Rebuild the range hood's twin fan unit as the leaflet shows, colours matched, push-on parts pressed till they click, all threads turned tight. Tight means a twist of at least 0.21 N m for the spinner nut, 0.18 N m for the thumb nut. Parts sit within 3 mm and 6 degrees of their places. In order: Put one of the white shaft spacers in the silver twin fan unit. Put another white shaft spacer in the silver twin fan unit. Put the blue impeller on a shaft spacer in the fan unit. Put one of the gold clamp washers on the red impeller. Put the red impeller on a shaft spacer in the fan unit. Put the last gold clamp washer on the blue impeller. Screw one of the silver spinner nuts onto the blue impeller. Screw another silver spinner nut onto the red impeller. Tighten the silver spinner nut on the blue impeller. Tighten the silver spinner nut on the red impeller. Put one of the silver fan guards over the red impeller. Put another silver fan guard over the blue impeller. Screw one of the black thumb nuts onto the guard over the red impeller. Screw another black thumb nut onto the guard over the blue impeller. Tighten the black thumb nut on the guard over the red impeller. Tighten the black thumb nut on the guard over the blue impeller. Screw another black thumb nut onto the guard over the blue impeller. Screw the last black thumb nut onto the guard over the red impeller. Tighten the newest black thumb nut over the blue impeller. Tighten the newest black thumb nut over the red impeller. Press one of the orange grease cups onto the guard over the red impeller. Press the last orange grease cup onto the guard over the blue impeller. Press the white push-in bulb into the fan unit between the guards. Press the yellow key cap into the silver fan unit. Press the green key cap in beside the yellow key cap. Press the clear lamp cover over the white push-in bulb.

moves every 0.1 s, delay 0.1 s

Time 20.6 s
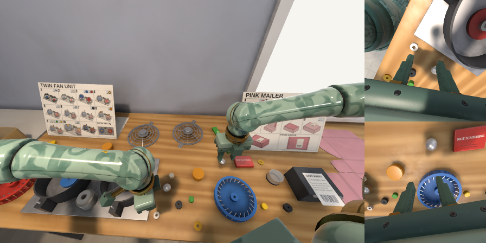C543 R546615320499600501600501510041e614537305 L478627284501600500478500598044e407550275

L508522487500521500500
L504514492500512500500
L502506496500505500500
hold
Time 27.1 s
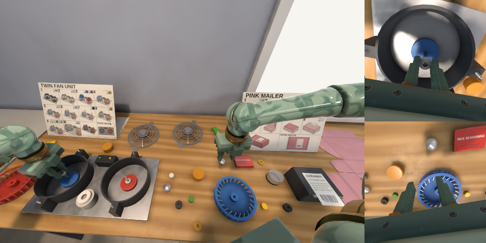C543 R546615320499600501600501510041e614537305 L383631313500600501507499600021e377556242

hold
hold
L500507500
L500515500
L500521499
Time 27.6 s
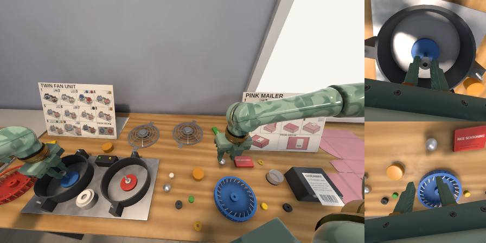C543 R546615320499600501600501510041e613537305 L383633313500600501507499600021e378558243

L500522499e503507503
L500517500
L500509500500500500519
L500503499
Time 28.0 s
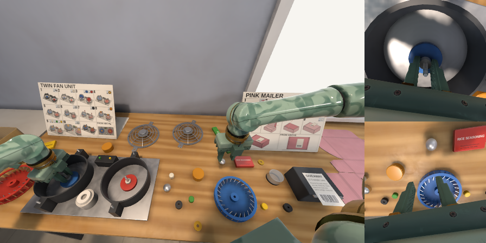C543 R546615320499600501600501510041e614537305 L383641313500600501507499600021e379560244

hold
hold
hold
hold
L500491500
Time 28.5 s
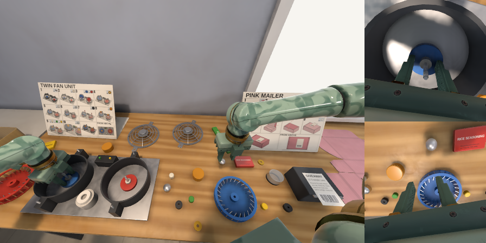C543 R546615320499600501600501510041e614537305 L383642313501600501507499600040e379560244

L500481500
L501466500
L503455500500501500500
L512453498499505500500
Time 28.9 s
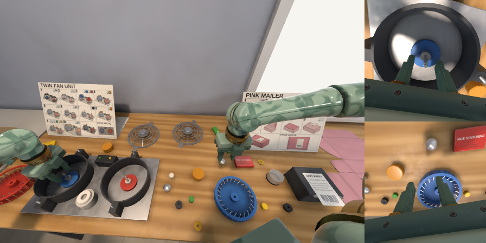C543 R546615320499600501600501510041e614537305 L383629313500600502507498600040e377554241

L524459495499509500500
L540472492500515500500
L552484490500520500500
L559490489499522500500e504492510
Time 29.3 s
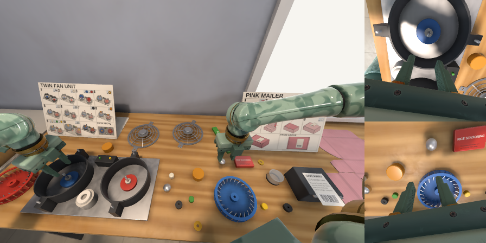C543 R546615320499600501600501510041e614537305 L399616309500600502527498596040e375549240

L560492489499523500500
L561492489499523500500
L561492488500523500500
L560492488500523499500
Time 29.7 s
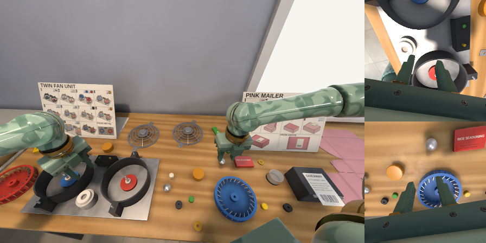C543 R546615320499600501600500510041e614537305 L424613304500600501557499582040e379547247

L560492489499523499500
L558493489499522500500
L555495489500521500500
L544503491500517499500
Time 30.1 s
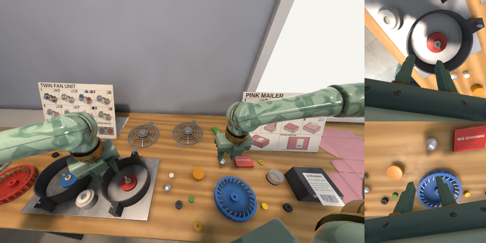C543 R546615320499600501600500510041e613537305 L446610300500600501578500562040e385546256

L531511494500512499500
L517515496500506499500
L506514498
L501508499
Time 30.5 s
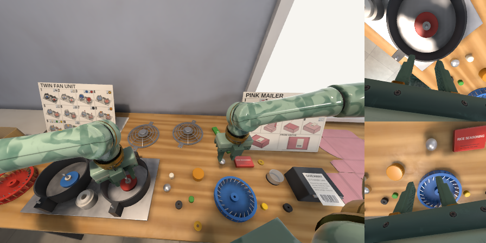C543 R546615320499600501600501510041e614537305 L457615297501600501587499550040e392550264

L500502500500500500500
L500500500
hold
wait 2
B499498497
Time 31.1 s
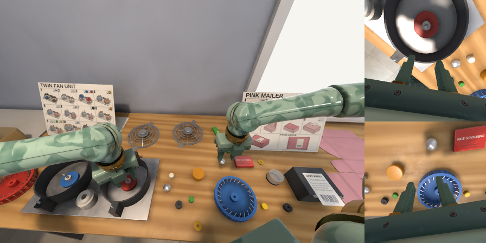C543 R546615320499600501600501510041e614537305 L457616297501600501587499550040e392550264

B498491487
B496481472
B494471459
B492464448
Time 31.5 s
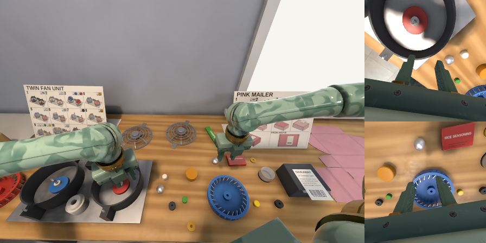C543 R547615320500600501600500510041e611537306 L458616297501600501587499550040e391550262

B490458440
B489455435
B489455435
B490458438
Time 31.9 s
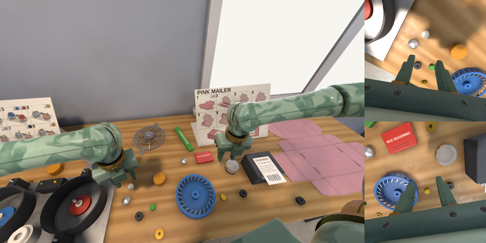C543 R546615320499600501600501510041e613537304 L457616297501600501587499550040e392550264

B492463445
B493469455
B495478469
B498488483
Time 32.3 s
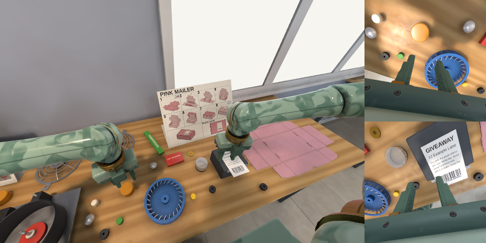C543 R546615320499600501600501510041e613537304 L457616297500600501587499550040e392550264

hold
hold
hold
hold
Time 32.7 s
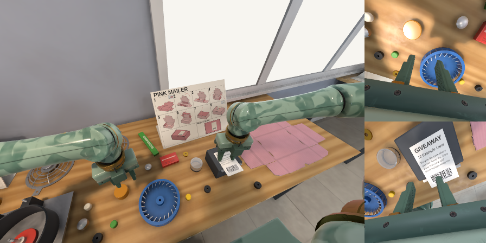C543 R546615320499600501600500510041e614537305 L457616297501600501587499550040e393550264

hold
hold
L501500499500500500512
L508501498500499500500
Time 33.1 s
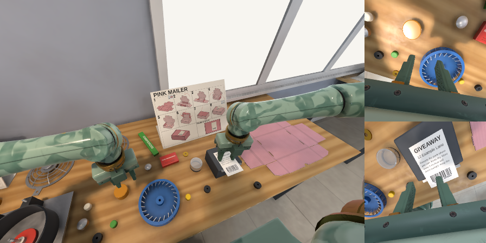C543 R546615320499600501600501510041e614537305 L457616297501600501587499550045e393550264

L517503496
L531507492500497500500
L543510488500496500500
L546510488500496500500
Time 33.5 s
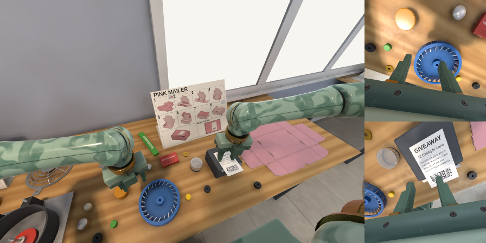C543 R546615320499600501600500510041e614537305 L467618295501600501585499552052e397551268

L540509490500497499500
L528506492500498499500
L517504494500498499500
L508501498
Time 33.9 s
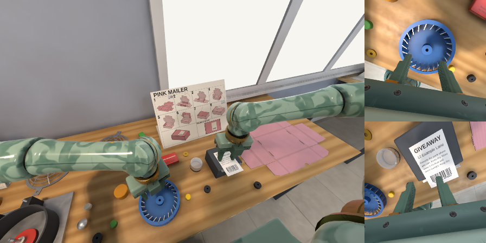C543 R546615320499600501600501510041e613537305 L482622291501600500583499556052e410554276

hold
hold
hold
L500506499
L500514499
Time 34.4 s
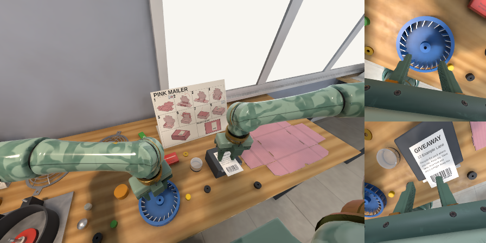C543 R546615320499600501600501510041e614537305 L483622290502600500582498557052e411555277

L500524499
L500531500501500501500
L500535499
L500534499
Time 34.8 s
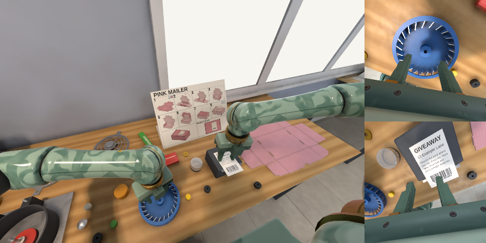C543 R546615320499600501600501510041e614537305 L483633290501600500582499557052e413563275

L500528499
L500522500
L500514500
L500508499
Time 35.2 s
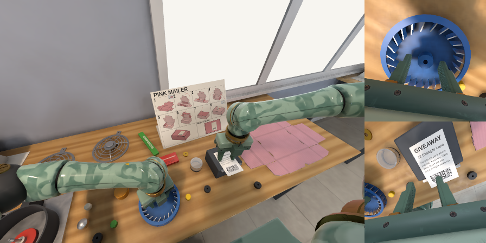C543 R546615320499600501600501510041e614537305 L483645290501600501582499557052e414570274

L500503500
L500501500
hold
L500500499500500500460
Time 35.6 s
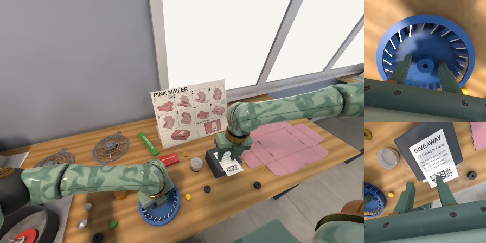C543 R546615320499600501600501510041e614537305 L483646290501600501582499557052e414571273

L500499500500500500460
L500499500500500500460
hold
hold
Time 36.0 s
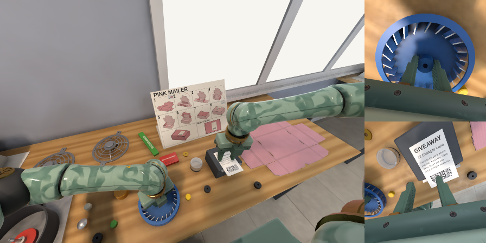C543 R546615320499600501600501510041e614537305 L483646290501600501582499557027e414571273

hold
R495500503500495500510 L500490499
R488500508500488500500 L500478499
R477499515500478500500 L500462500500499500500
R468499522500469500500 L500451500500498500500e494469507
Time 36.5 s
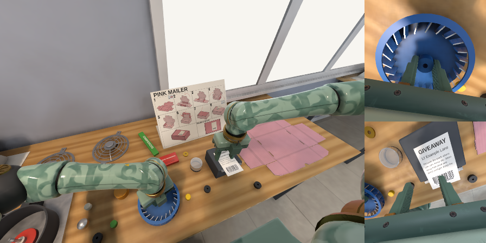C543 R543615322499600501598500522051e608536309 L483640290501600501582498557028e413565275

R460499527501461500500 L500447500500498500500
R455500530501457500500 L500452499499498500500
R454502531501455500500 L500464499499498500500
R455506531501456500500 L500477500
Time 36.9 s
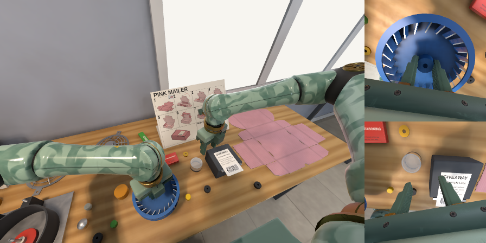C543 R528615332500600500575500566051e595537318 L483622290501600501581498559028e412554277

R460518527501461500500 L500489500500499500500
R467531522501468501500
R479539514501479501500
R489538507501489501500
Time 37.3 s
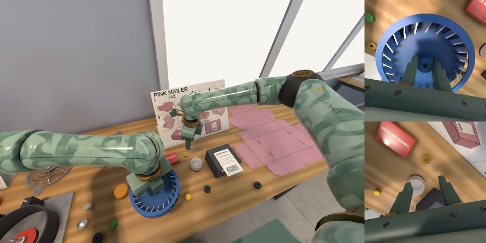C543 R510625344500600499524501597051e574548324 L483616290501600501580498560028e412549277

R497529503
R500518501501499500500
R501509500 L500499499
hold
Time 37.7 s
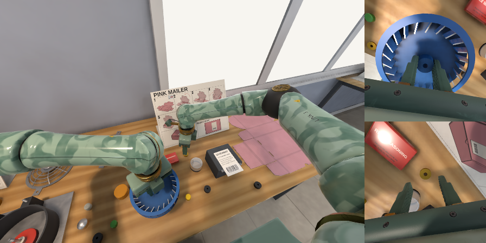C543 R508635346500600500518500598051e571553324 L483616290501600501580498560028e411549277

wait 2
R500499500
hold
R500498500
hold
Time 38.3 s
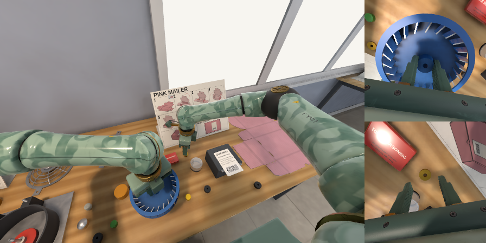C543 R508636346500600500518500598051e571554324 L483616290501600501580498560028e411549277

hold
hold
R500505499
R500511499
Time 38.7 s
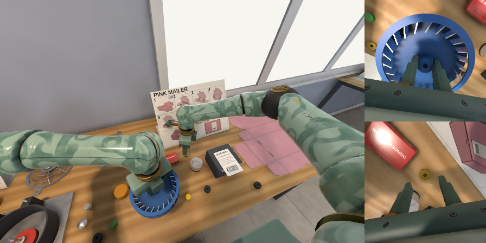C543 R508636346500600500518500598051e571554324 L483616290501600501580498560028e411549277

R500518499500500501500
R500522499e496510499
R501518500
R500512500
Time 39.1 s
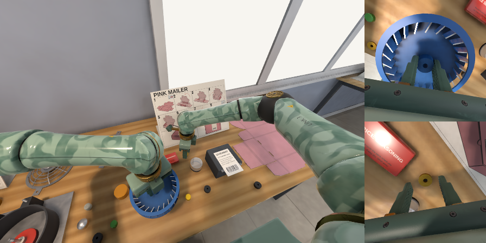C543 R508644346500600500518500598051e570557324 L483616290501600501580498560028e411549277

R500507500501500500500
R500505499
R500503499
hold
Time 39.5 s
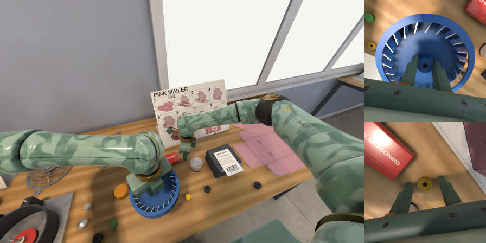C543 R508647346500600501518500598051e569559324 L483616290501600501580498560028e411549277

R500500500500500500460
R500500500500500500460
R500500500500500500460
R500500500500500500490
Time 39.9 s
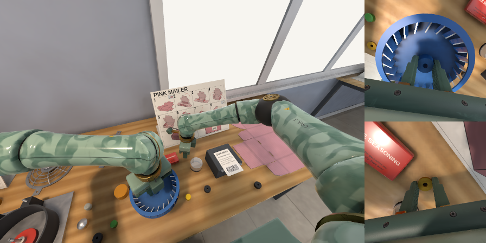C543 R508647346500600500518500598027e569559324 L483616290501600501580498560028e411549277

R500500500500500500490
R500500499500500500490
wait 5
R500491500
R500481499
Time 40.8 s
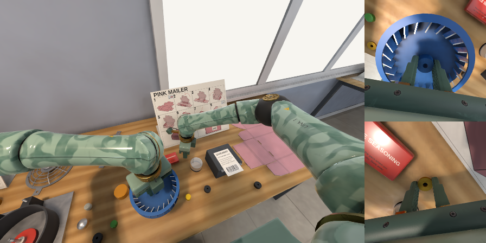C543 R508647346500600500518500598027e569559324 L483616290501600501580498560028e411549277

R501465499
R502453496500499500500
R506446488500496500500
R511445479500494500500
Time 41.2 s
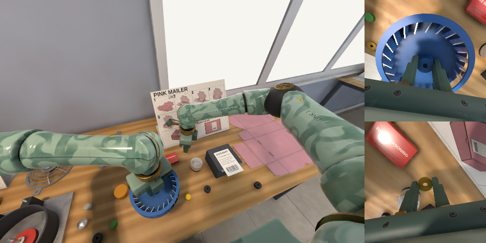C543 R509631344499600501517499599027e573552324 L483616290501600501580498560028e411549277

R515452471499491499500
R518463466499489499500
R516478469499490499500
R513492476499493499500
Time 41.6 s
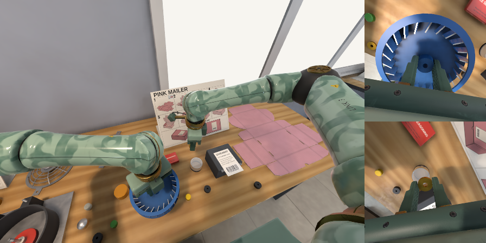C543 R515612333499600502503498600027e584540322 L483616290501600501580498560028e411549277

R507504486499496500500
R503510494
R501507498
R500502499
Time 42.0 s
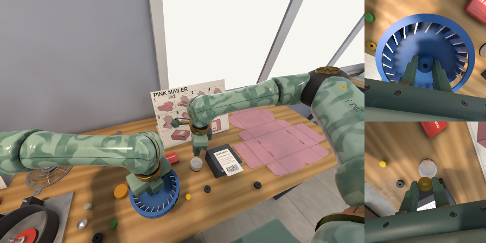C543 R518614328499600501498499600027e587540321 L483616290501600501580498560028e411549277

hold
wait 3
B502505504
B506514511
B509525519
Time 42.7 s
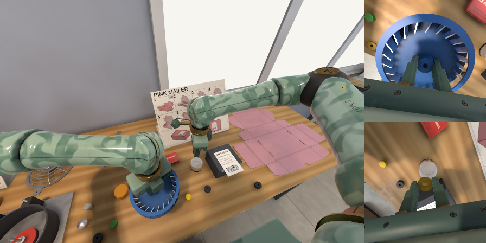C543 R517615328498600501498499600027e584540322 L483616290501600501580499560028e409549277

B513536526
B516545532
B518551538
B520557543
